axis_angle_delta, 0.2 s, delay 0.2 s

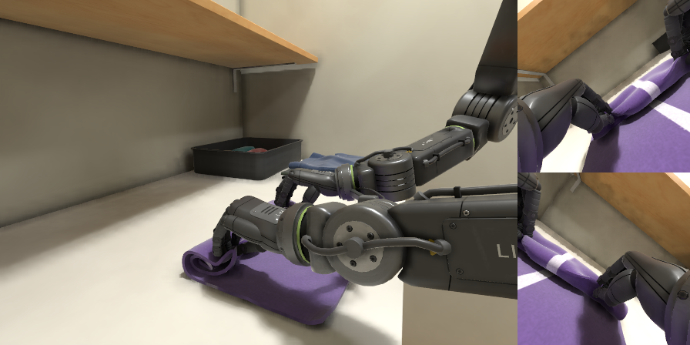R 458 21 36, 63 16 -76, 77 4 64, 0, tips 13 27 104, 18 40 105, 3 39 106, -11 38 102, -23 40 92. L 461 176 34, 63 -18 -76, -76 8 -65, 0, tips 13 -29 103, 18 -41 105, 3 -40 106, -10 -39 102, -24 -40 92. Base. Camera 260 481 220, 45 -86 -22, -89 -46 -1

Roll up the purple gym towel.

right position: -1.5 0.0 -0.1; rotation: -0.14 0.99 0.10 18.2; gripper: 3.6; thumb: -0.1 -1.5 0.1; index: -0.1 2.2 0.1; middle: 0.0 2.5 0.0; ring: 0.0 2.4 0.1; little: -0.1 2.7 0.0
left position: -1.5 0.1 -0.1; rotation: 0.16 0.98 -0.09 18.5; gripper: 3.7; thumb: 0.0 1.7 0.1; index: -0.1 -2.2 0.0; middle: 0.1 -2.7 0.0; ring: -0.1 -2.3 0.0; little: 0.0 -2.4 0.1
base: 0.0 0.0 0.0
